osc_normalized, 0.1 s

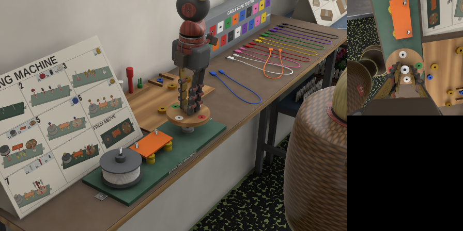R 462 119 94, 3 0 -100, 99 -15 3, 23. Base. Camera -178 1136 761, 48 -71 -51, -83 -56 0

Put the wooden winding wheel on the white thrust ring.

[0.000, 0.000, -0.011, 0.000, 0.000, 0.000, 1.00, 0.000, 0.000, 0.000]
